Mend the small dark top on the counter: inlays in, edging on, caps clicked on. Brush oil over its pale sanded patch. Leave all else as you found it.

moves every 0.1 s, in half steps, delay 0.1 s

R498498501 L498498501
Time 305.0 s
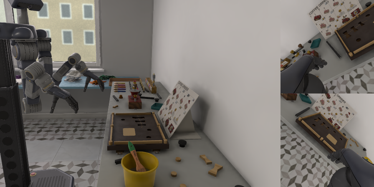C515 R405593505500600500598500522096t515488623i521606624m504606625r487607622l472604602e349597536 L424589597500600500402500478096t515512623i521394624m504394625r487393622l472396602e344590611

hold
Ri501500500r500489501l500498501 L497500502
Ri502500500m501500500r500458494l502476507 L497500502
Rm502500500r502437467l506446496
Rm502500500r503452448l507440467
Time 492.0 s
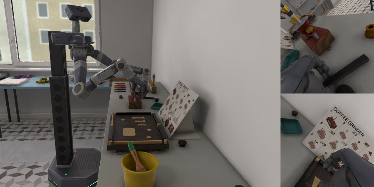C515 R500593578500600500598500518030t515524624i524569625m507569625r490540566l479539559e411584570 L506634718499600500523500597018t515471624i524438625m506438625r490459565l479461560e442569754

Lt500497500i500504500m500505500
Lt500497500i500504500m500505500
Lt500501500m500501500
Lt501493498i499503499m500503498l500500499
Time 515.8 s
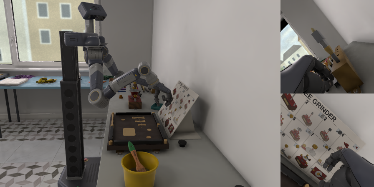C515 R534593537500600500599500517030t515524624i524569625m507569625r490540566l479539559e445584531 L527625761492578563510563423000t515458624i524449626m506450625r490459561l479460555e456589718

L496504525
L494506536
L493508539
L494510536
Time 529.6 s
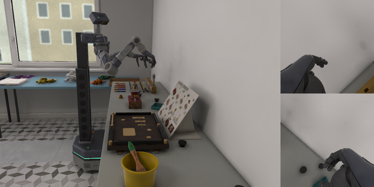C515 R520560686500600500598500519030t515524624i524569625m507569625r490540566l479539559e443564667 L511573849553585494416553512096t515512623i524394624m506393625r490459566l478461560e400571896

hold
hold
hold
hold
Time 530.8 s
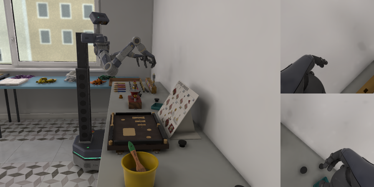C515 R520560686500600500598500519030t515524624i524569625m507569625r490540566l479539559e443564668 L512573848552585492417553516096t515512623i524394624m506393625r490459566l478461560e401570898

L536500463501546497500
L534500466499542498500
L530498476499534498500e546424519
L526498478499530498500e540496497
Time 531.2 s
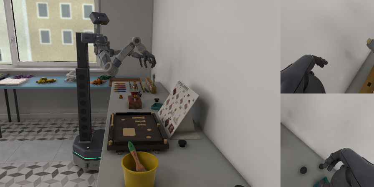C515 R520560686500600500598500519030t515524624i524569625m507569625r490540566l479539559e443564668 L520574839547585476427553543096t515512623i524394624m506393625r490459566l478461560e412547906

L525500471498534497500e544560476
L525510460499546498500e559592458
L523520449499558498500e579580449
L518530443498562497500e583552449
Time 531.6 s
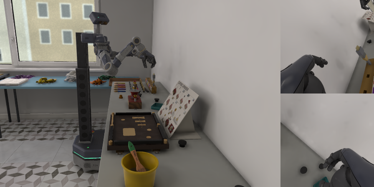C515 R520560686500600500598500519030t515524624i524569625m507569625r490540566l479539559e443564668 L525575832540584463442554560096t515512623i524394624m506393625r490459566l478461560e420558901

L505538441498562497500e582532450
L488548440498562497500e576522448
L476560440498562497500e571516447
L466572439498562497500e569512443
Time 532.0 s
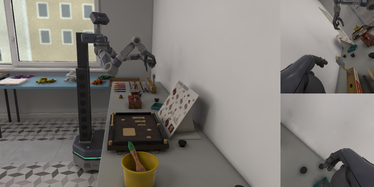C515 R520560686500600500598500519030t515524624i524569625m507569625r490540566l479539559e443564668 L525585818519582447477557579096t515512623i524394624m506393625r490459566l478461560e437567890

L459578438499562498500e567508440
L459578443500556500500e565504436
L464570451500548500500e559502435
L476556468499532498500e541502448
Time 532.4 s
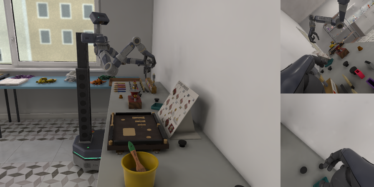C515 R520560686500600500598500519030t515524624i524569625m507569625r490540566l479539559e443564668 L515603804493581442517558580096t515512623i524394624m506393625r490459566l478461560e454569874

L485538483500516500500
L492518495500506500500
hold
hold
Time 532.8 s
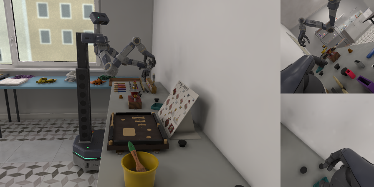C515 R520560686500600500598500519030t515524624i524569625m507569625r490540566l479539559e443564668 L513609801489581443523558578096t515512623i524394624m506393625r490459566l478461560e457570870

hold
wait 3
L494514501
L490530503
L489538502
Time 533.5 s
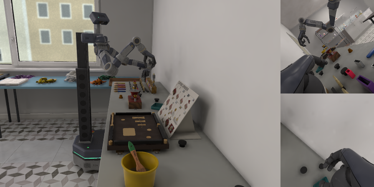C515 R520560686500600500598500519030t515524624i524569625m507569625r490540566l479539559e443564668 L513610801489581443523558578096t515512623i524394624m506393625r490459566l478461560e456570870

L494538501
L497540502
L497538502
L498534501
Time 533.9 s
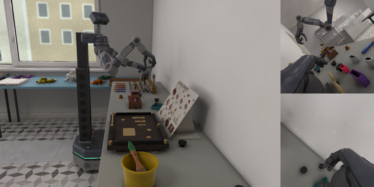C515 R520560686500600500598500519030t515524624i524569625m507569625r490540566l479539559e443564668 L512619802489581443523558578096t515512623i524394624m506393625r490459566l478461560e456573867

L497530499
L497518502
hold
hold
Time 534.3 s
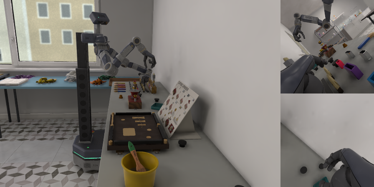C515 R520560686500600500598500519030t515524624i524569625m507569625r490540566l479539559e443564668 L512625802489581443523558578096t515512623i524394624m506393625r490459566l478461560e457575863

hold
hold
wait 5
L498498489
L499498479e508494493
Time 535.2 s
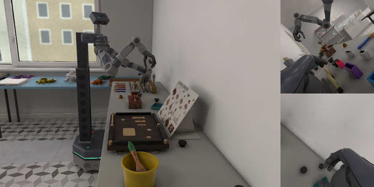C515 R520560686500600500598500519030t515524624i524569625m507569625r490540566l479539559e443564668 L512625802489581443523558578096t515512623i524394624m506393625r490459566l478461560e457575863

L501498478499498498500
L502498480498498497500
L501498478496498498500
L501498478
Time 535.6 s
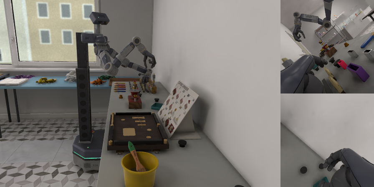C515 R520560686500600500598500519030t515524624i524569625m507569625r490540566l479539559e443564668 L513625796490581442523559578096t515512623i524394624m506393625r490459566l478461560e458575862

L502498480499496498500
L502498480498496497500
L502498480496498498500
L502498480496498498500
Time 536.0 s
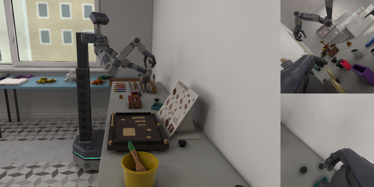C515 R520560686500600500598500519030t515524624i524569625m507569625r490540566l479539559e443564668 L514625792493580440522560577096t515512623i524394624m506393625r490459566l478461560e458576861

L502498480
L502498480498496497500
L501498478498496497500
L499500479500496496500
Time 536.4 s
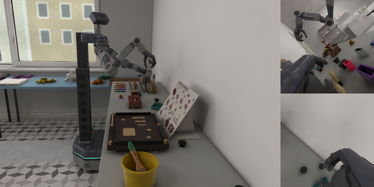C515 R520560686500600500598500519030t515524624i524569625m507569625r490540566l479539559e443564668 L515625787495579439521561577096t515512623i524394624m506393625r490459566l478461560e458576858

L501500478503496494500
L501498478503494494500
L499498487
Le504494500
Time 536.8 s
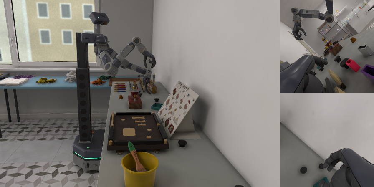C515 R520560686500600500598500519030t515524624i524569625m507569625r490540566l479539559e443564668 L516625782500580440521558579096t515512623i524394624m506393625r490459566l478461560e457578858

hold
hold
hold
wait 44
L499500494500498496500
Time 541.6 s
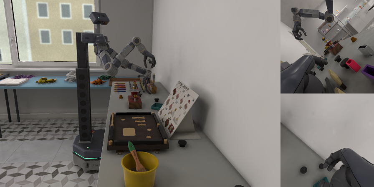C515 R520560686500600500598500519030t515524624i524569625m507569625r490540566l479539559e443564668 L516625782500580440521559578096t515512623i524394624m506393625r490459566l478461560e457577858

L502502483500496493500
L501502478502496492500
L500500477503496494500
L500500477503496494500
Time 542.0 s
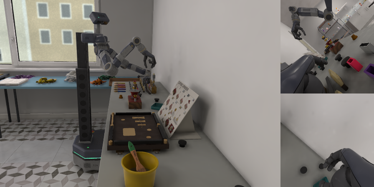C515 R520560686500600500598500519030t515524624i524569625m507569625r490540566l479539559e443564668 L517625778505580441521557579096t515512623i524394624m506393625r490459566l478461560e456578858

L500500477501496495500
L501500478501496495500
L501498478502496492500
L500500477505496492500
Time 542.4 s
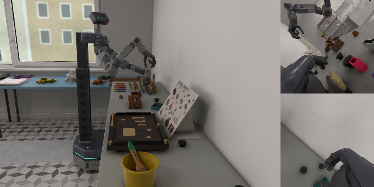C515 R520560686500600500598500519030t515524624i524569625m507569625r490540566l479539559e443564668 L518626773511581443522554581096t515512623i524394624m506393625r490459566l478461560e456580857

L500502477507496496500
L502502476509498495500e513490495
L502502476509498495500
L502502476510498497500
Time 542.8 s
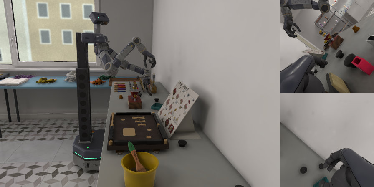C515 R520560686500600500598500519030t515524624i524569625m507569625r490540566l479539559e443564668 L519627767515584448522549585096t515512623i524394624m506393625r490459566l478461560e458578856

L502502476510498497500
L501500474509498495500
L499502475509498495500
L500502477510500494500
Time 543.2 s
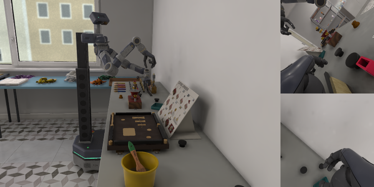C515 R520560686500600500598500519030t515524624i524569625m507569625r490540566l479539559e443564668 L520627762518587454522543588096t515512623i524394624m506393625r490459566l478461560e460577853

L502502476511500496500
L503502477510498497500
L504502479508498498500
L500500488
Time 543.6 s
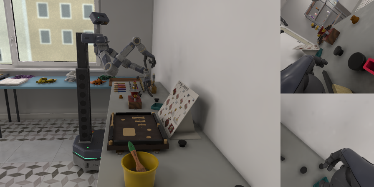C515 R520560686500600500598500519030t515524624i524569625m507569625r490540566l479539559e443564668 L521629756521590461522534591096t515512623i524394624m506393625r490459566l478461560e463574849

L498498497502500499500
L496490505e505490504
L494478506
L494466506
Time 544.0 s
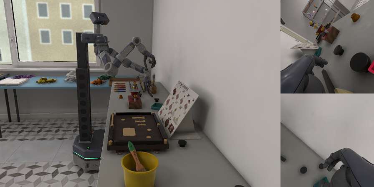C515 R520560686500600500598500519030t515524624i524569625m507569625r490540566l479539559e443564668 L521628755522590463522532592096t515512623i524394624m506393625r490459566l478461560e464573849

L493456504
L491448501
L489444502e510472522
L479442501
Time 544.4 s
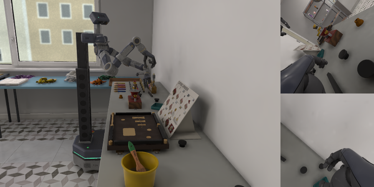C515 R520560686500600500598500519030t515524624i524569625m507569625r490540566l479539559e443564668 L520619756522590463522532592096t515512623i524394624m506393625r490459566l478461560e465570853

L474446499
L479466501
hold
hold
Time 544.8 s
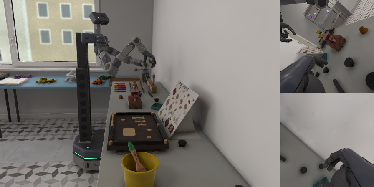C515 R520560686500600500598500519030t515524624i524569625m507569625r490540566l479539559e443564668 L516609755522590463522532592096t515512623i524394624m506393625r490459566l478461560e466565858

hold
hold
hold
hold
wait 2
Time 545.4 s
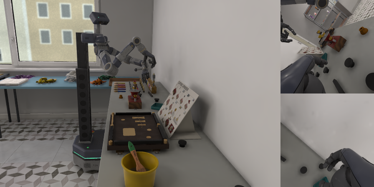C515 R520560686500600500598500519030t515524624i524569625m507569625r490540566l479539559e443564668 L516609755522590463522532592096t515512623i524394624m506393625r490459566l478461560e466565858

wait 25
R499506510t500499500i500501500m500501500 L495490519501496502500
R499516519 L493482539504490502500
R500528532 L490470566506482503500e484470563
R501540541 L487462589508476505500e476456581
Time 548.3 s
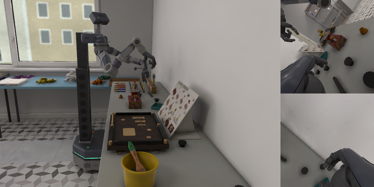C515 R521563689500600500598500519032t515523624i524570625m507570625r490540566l479539559e443566669 L515606761523591466517531594096t515512623i524394624m506393625r490459566l478461560e465564862

R503552549 L486456606509472507500e466448588
R506560557500502500500 L484454611510470508500e457442585
R506564561 L484452614510470508500e448440582
R504566562 L484452614508470509500e443440573
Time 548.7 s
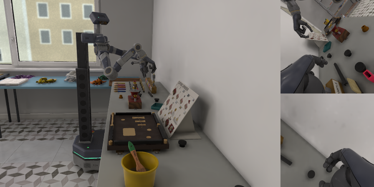C515 R522577701500600500598500518032t515523624i524570625m507570625r490540566l479539559e442576676 L512596788524595479492524597096t515512623i524394624m506393625r490459566l478461560e454549886

R505566564 L485452616506468510500e436442565
R505568564 L485452616507468512500e431444559
R507568563 L486450615507468512500e432450547
R507566563499502498500 L486450615507468512500e430454539
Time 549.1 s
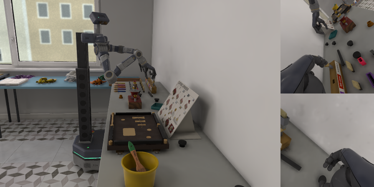C515 R524592715500600500598500519032t515523624i524570625m507570625r490540566l479539559e440584683 L509585814520597489467517593096t515512623i524394624m506393625r490459566l478461560e438537900

R506566561e493530535 L486452615505468513500e429454533
R504568562 L486454615504468511500e430458527
R506568561e499530533 L488452614504468511500e432462519
R506566561e502526531 L488450614503468512500e438460513
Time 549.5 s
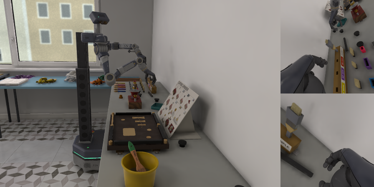C515 R526605728500600500598500518032t515523624i524570625m507570625r490540566l479539559e439589689 L507576836514599496446512583096t515512623i524394624m506393625r490459566l478461560e426530905

R507568559500502500500 L486452615503468512500e444464507
R507562556 L488452614503468512500e449464504
R503554549 L487456605501470513500e463470501
R502542538 L489460592500474512500e476474498
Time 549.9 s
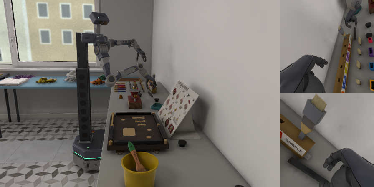C515 R528620741500600499599500517032t515523624i524570625m507570625r490540566l479539559e439594696 L504566862506600500427504568096t515512623i524394624m506393625r490459566l478461560e412522907

R502530527 L491470568500480507500e485480497
R500520516 L493482544500486504500
R499510505 L496490521
R498502501
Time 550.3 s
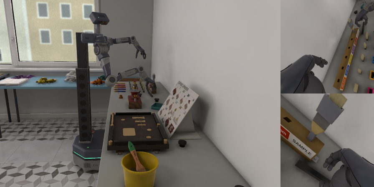C515 R528626746500600499599500517032t515523624i524570625m507570625r490540566l479539559e439595699 L502561875500600499418501557096t515512623i524394624m506393625r490459566l478461560e407517907

hold
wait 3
R499498498 L498500497
L499500494
R499498498
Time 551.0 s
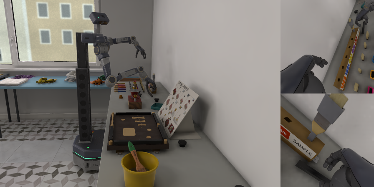C515 R528626746500600499599500517032t515523624i524570625m507570625r490540566l479539559e439595700 L503560875500600500418500557096t515512623i524394624m506393625r490459566l478461560e407517907

hold
hold
hold
R498508497
R498520497
